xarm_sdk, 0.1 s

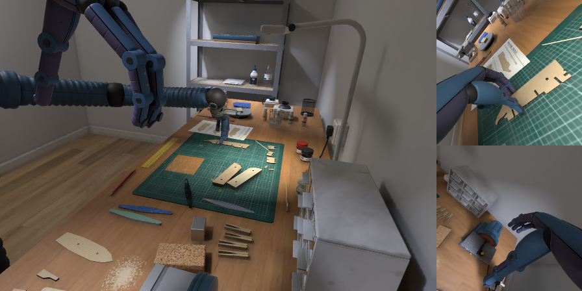R 853 -118 417, 0 0 -100, 100 0 0, 116, tips 15 -27 139, 23 111 142, 6 111 142, -11 111 137. L 783 778 18, 0 -3 -100, 2 -100 3, 36, tips 15 -16 144, 23 -67 142, 7 -67 141, -9 -33 62. Camera 1058 -362 499, -23 89 -40, 96 27 4
right.set_servo_cartesian([853.5, -117.6, 416.8, -179.8, 0.1, 90.0])
right.set_gripper_position(850)
right.move_thumb(15.0, -27.0, 138.7)
right.move_index(23.0, 110.7, 142.2)
right.move_middle(6.1, 111.0, 142.1)
right.move_ring(-10.6, 111.5, 137.5)
left.set_servo_cartesian([782.9, 778.0, 18.2, 178.2, 0.2, 0.9])
left.set_gripper_position(266)
left.move_thumb(15.1, -15.8, 144.3)
left.move_index(23.1, -67.0, 141.9)
left.move_middle(6.5, -67.3, 141.4)
left.move_ring(-9.1, -33.0, 62.2)

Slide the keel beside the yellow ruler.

right.set_servo_cartesian([853.4, -117.8, 417.0, -179.9, 0.1, 90.0])
left.set_servo_cartesian([751.7, 799.2, 17.0, 178.1, 0.2, 0.3])
left.set_gripper_position(263)
left.move_thumb(14.8, -16.5, 144.9)
left.move_index(23.1, -67.5, 141.8)
left.move_middle(6.5, -66.6, 141.3)
left.move_ring(-8.8, -32.7, 64.4)
